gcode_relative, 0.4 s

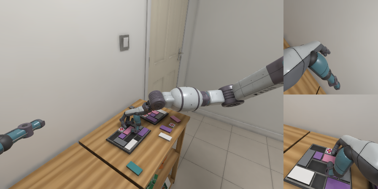R 725 -235 19, 11 38 -92, 96 -28 0, 19, tips 25 30 134, 26 84 136, 9 56 78. L 814 227 384, 36 -93 -9, -93 -37 8, 119, tips 21 13 152, 30 -130 154, 6 -130 154. Camera 455 361 596, 27 -85 -46, -95 -31 2

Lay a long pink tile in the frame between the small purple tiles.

T1 G91 G1 X-1.0 Y-0.5 Z8.3 A0.0 B0.0 C0.0 S26.2
T1 M100 (thumb) -0.6 -4.9 0.1
T1 M100 (index) -1.0 5.1 -0.1
T1 M100 (middle) 0.0 -1.0 4.6
